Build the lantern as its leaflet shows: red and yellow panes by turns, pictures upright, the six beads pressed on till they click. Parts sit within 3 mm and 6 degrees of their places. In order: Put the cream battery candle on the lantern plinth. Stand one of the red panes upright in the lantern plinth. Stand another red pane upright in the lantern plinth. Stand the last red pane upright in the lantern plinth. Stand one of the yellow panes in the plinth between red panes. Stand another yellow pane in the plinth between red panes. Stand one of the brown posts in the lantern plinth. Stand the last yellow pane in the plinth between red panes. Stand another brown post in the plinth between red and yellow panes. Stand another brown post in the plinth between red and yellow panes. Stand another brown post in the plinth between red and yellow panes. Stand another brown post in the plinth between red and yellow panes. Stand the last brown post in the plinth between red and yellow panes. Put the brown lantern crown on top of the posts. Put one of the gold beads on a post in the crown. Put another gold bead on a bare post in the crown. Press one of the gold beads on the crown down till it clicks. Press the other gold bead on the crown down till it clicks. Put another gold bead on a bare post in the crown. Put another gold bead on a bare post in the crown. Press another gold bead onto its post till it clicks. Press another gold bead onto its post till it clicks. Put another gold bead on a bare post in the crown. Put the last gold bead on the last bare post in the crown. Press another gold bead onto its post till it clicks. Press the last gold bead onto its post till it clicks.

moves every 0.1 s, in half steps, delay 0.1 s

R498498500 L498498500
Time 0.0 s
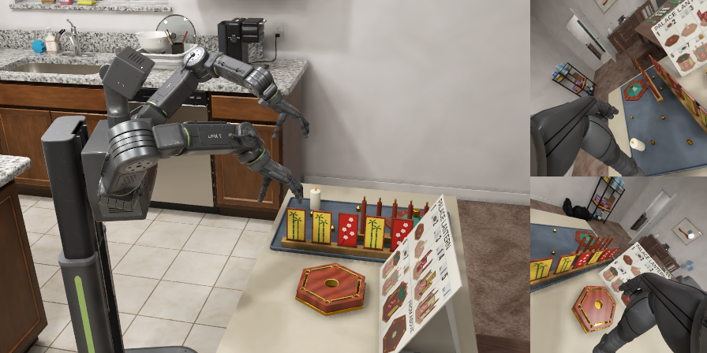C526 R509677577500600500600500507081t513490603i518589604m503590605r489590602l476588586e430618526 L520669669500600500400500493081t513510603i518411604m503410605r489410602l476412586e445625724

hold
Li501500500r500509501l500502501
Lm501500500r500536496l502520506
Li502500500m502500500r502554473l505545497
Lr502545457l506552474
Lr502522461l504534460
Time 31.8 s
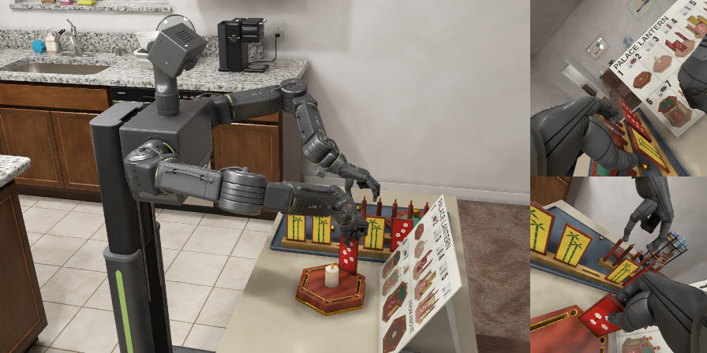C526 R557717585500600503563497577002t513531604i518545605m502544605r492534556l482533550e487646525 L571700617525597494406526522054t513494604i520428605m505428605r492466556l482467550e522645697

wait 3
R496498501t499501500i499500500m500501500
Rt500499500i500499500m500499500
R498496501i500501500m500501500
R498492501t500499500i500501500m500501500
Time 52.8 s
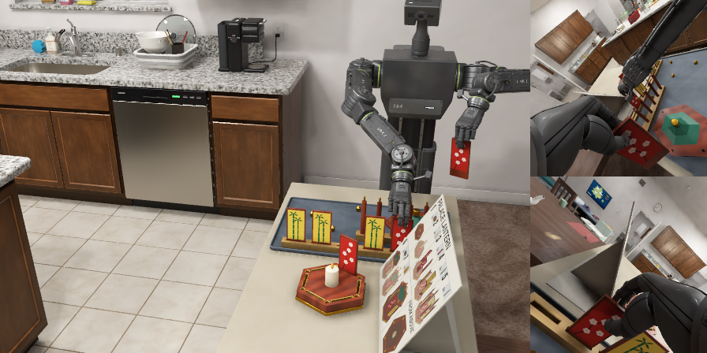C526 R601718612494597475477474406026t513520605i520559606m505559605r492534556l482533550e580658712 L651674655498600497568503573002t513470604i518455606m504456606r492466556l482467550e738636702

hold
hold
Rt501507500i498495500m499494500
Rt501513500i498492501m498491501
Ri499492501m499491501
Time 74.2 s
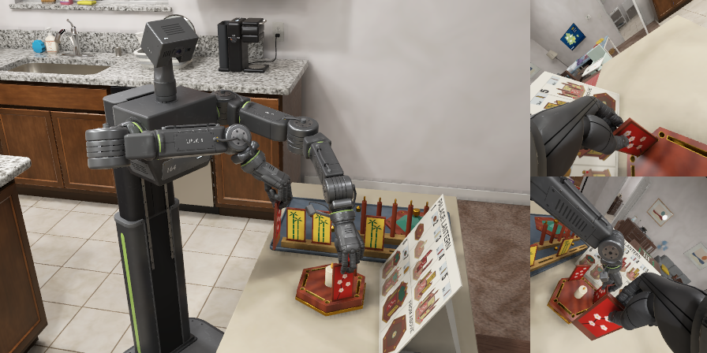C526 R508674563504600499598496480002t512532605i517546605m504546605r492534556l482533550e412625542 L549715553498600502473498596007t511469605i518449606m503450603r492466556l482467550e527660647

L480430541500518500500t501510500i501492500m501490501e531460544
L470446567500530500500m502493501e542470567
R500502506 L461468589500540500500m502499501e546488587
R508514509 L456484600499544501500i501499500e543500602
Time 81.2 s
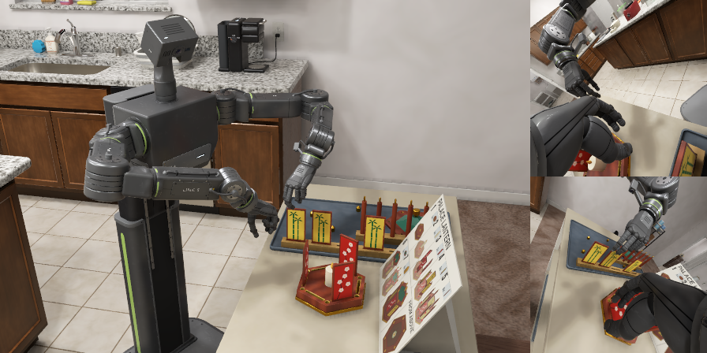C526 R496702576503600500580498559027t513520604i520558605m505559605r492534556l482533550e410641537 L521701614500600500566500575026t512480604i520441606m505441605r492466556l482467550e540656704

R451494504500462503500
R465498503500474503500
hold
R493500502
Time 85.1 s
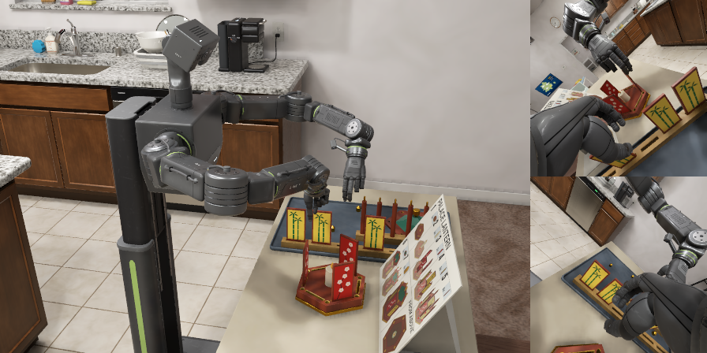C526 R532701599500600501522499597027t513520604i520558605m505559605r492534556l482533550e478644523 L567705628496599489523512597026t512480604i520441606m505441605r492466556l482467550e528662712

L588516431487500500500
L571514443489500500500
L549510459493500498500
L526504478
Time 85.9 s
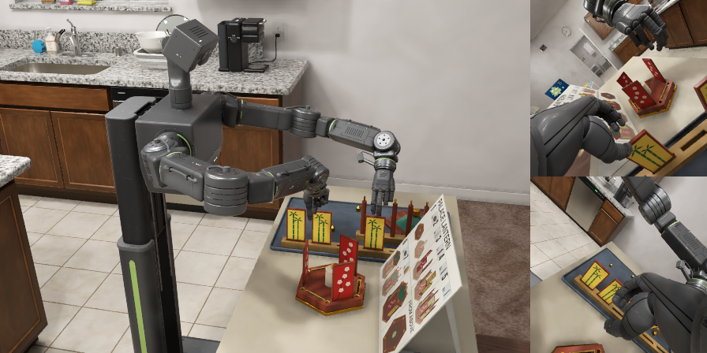C526 R532701598500600501522499597027t513520604i520558605m505559605r492534556l482533550e478644523 L581708616495598482523519595026t512480604i520441606m505441605r492466556l482467550e532666689

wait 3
L497498503
L498498505
hold
hold
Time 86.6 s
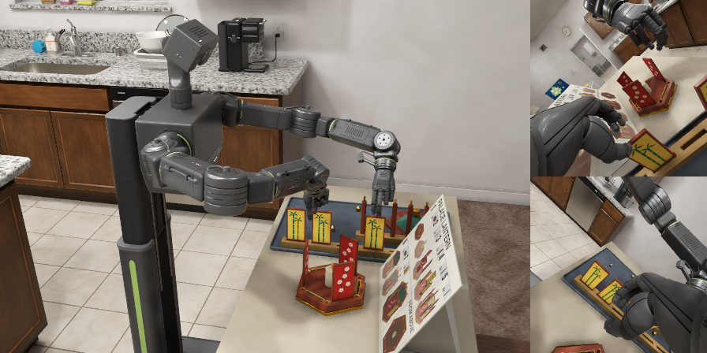C526 R532701598500600501522499597027t513520604i520558605m505559605r492534556l482533550e478644523 L582708617496598482523519596026t512480604i520441606m505441605r492466556l482467550e532666689

hold
L494512500
L494524500498498501500
L494538500
L494542502
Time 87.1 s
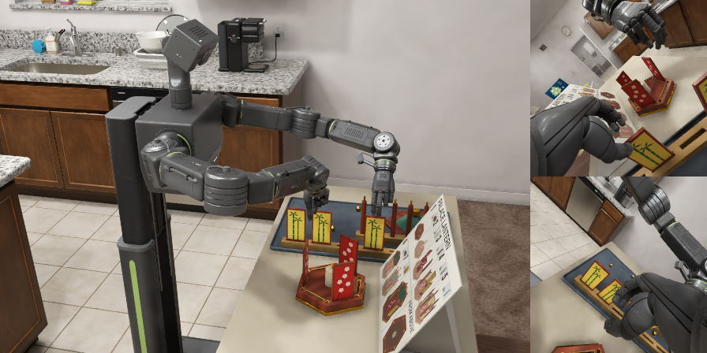C526 R532701598500600501522499597027t513520604i520558605m505559605r492534556l482533550e478644523 L581710617495598482523519596026t512480604i520441606m505441605r492466556l482467550e532667690

L494542502
L496536501e497512486
L496522501
hold
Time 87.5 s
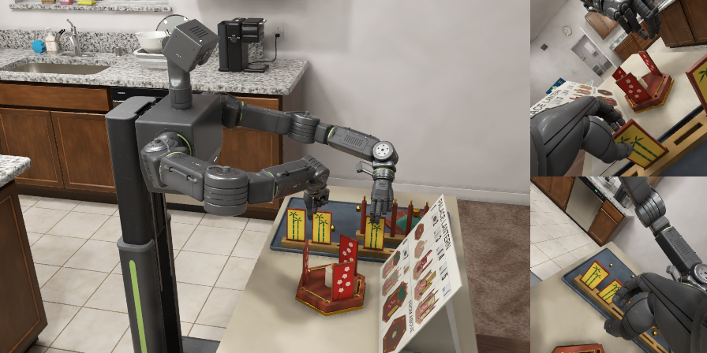C526 R532701598500600501522499597027t513520604i520558605m505559605r492534556l482533550e478644523 L581718617495598481522520596026t512480604i520441606m505441605r492466556l482467550e531670689

hold
hold
Lt501494500i498506500m498506500
Lt502487500i498508500m498509501
Li499508500m498510500
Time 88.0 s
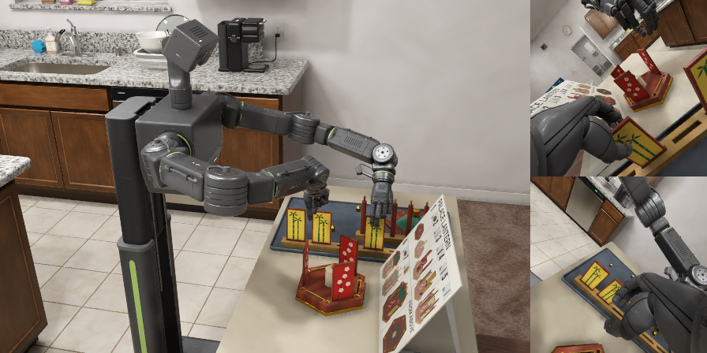C526 R532701598500600501522499597027t513520604i520558605m505559605r492534556l482533550e478644523 L581719617495598481522520596021t512477604i519444606m504444606r492466556l482467550e531670689

Lt501492500i499508500m500508500
Li500507500m500505499
Lm500504499
Lt499497499i500504499m500506498
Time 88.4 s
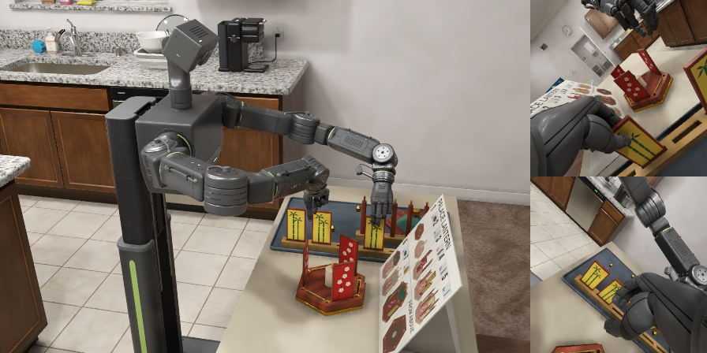C526 R532701598500600501522499597027t513520604i520558605m505559605r492534556l482533550e478644523 L581719617495598481522520596004t514469605i518452606m503452606r492466556l482467550e531670689

Lt499495499i499504498m500507498
Lt499493498m501507497
Lt499491497i499503498m501506496
Lt499489496i499504498
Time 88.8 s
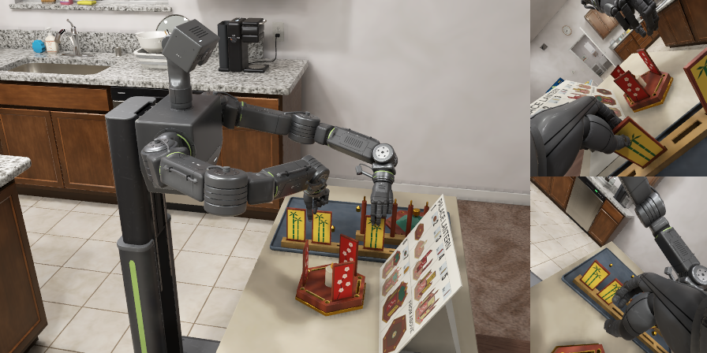C526 R532701598500600501522499597027t513520604i520558605m505559605r492534556l482533550e478644523 L581718617495598481522519596002t513469605i517454605m504455605r492466556l482467550e531670689

Lt499487495i500504498m500505495
hold
hold
R504502518 L496480501
R512508538 L496460501
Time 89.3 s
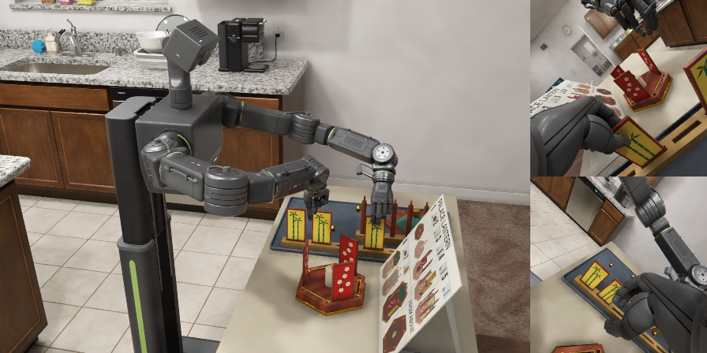C526 R532701598500600501522499597027t513520604i520558605m505559605r492534556l482533550e478644523 L581719617495598481522519596002t513467604i518453605m503453604r492466556l482467550e531670689

R524516568 L496426501
R533524592e572500566 L497400503t498499500i500502500m501502501
R538526607497502499500 L497376503i500504500m501502502
R537528610 L495364504t497498500i500508499m501505501
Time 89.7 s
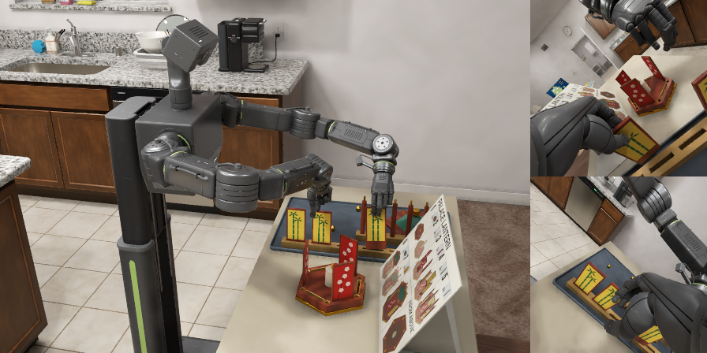C526 R536704608499600501522499598027t513520604i520558605m505559605r492534556l482533550e486644529 L581708616496598481522519596002t513468604i518453605m503453604r492466556l482467550e532666691

R530522591 L488360513502496499500t498495499m500505500e502426525
R520516569 L475366526504488501500t499492498m500505499
R512506538 L455394552508476499500t500488496i499504498m499504497
R502502518 L437428573511464500500
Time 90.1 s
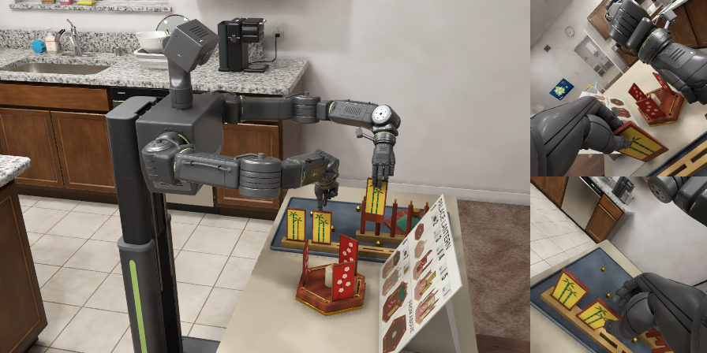C526 R542708624499600499523501597027t513520604i520558605m505559605r492534556l482533550e497645542 L580685618496598482520518596003t510471606i518457606m504455607r492466556l482467550e532654696

L426458590511458502500
L422478596513454502500
L420486597513454502500e439468621
L422490591513454502500t500495499i501498500m502500499
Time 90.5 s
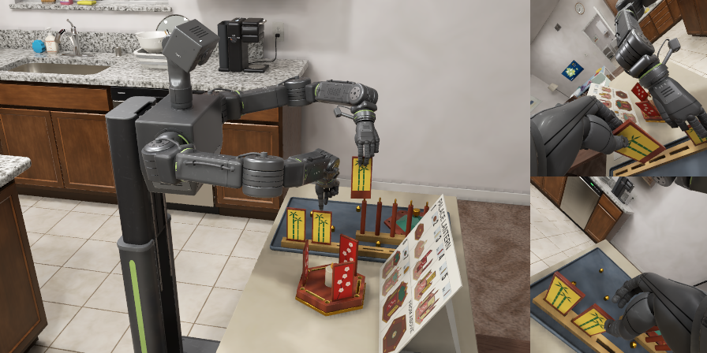C526 R542708626500600500523500597027t513520604i520558605m505559605r492534556l482533550e498645544 L569675632500599488497512599002t510469605i517455605m502454606r492466556l482467550e526647719

L434492577511462502500t501493498i501496500m503500498
L449494559510470503500t502491497i502494500
L468496535t502489496i501497500m501503497
L485500516503492503500t502490496i500501499m499505497
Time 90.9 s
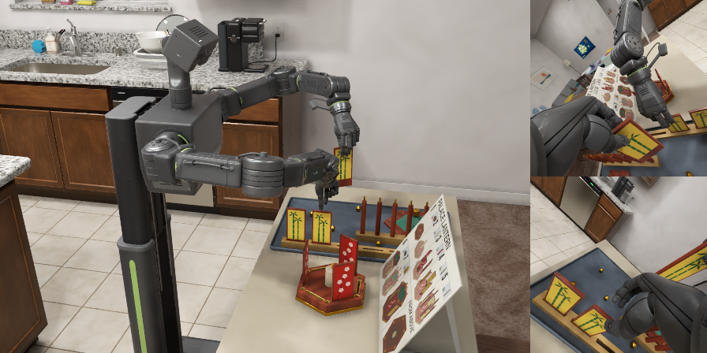C526 R542708626500600500523500597027t513520604i520558605m505559605r492534556l482533550e498645544 L557674648502600496472505596003t512466604i519450606m505452605r492466556l482467550e515643736

Li499506499m498508497
hold
hold
Lt498502501m500502501
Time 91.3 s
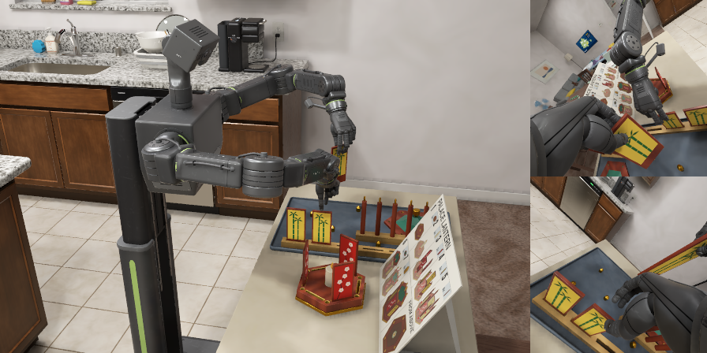C526 R542708626500600500523500597027t513520604i520558605m505559605r492534556l482533550e498645544 L556674649501600497470504595002t513466604i519450606m503453605r492466556l482467550e514643737

Lm501502501
Lt498502501m501503501
L497498497t499498500m501503500
Lt500494499m501503498
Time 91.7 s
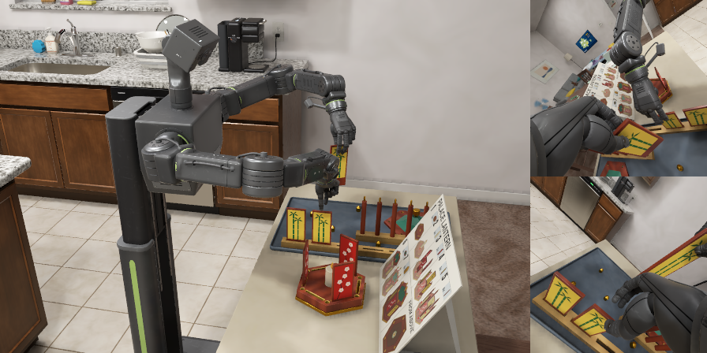C526 R542708626500600500523500597027t513520604i520558605m505559605r492534556l482533550e498645544 L556674649501600497470503595004t511470605i518454605m504454606r492466556l482467550e514643737

Lt501490497i500503499m500502497
hold
Lt500496498m499500499
Lt500495498m499500499
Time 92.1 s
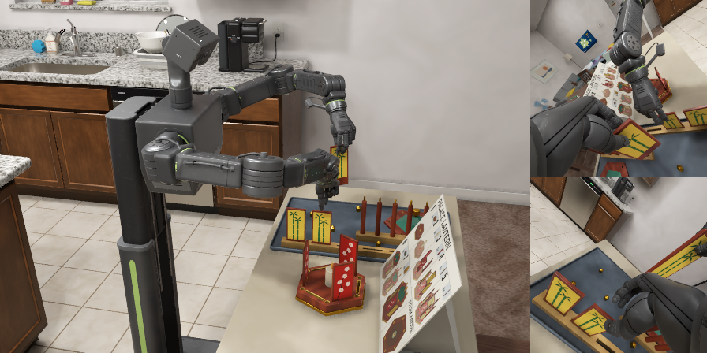C526 R542708626500600500523500597027t513520604i520558605m505559605r492534556l482533550e498645544 L556674649501600497470503595002t511469605i518454605m504454605r492466556l482467550e514643737

Lt501493497m499501499
R497504499 Lt502491497m499503499
R497516497 Lt503490496m500504499
R497530497 Lt503488496m501506499
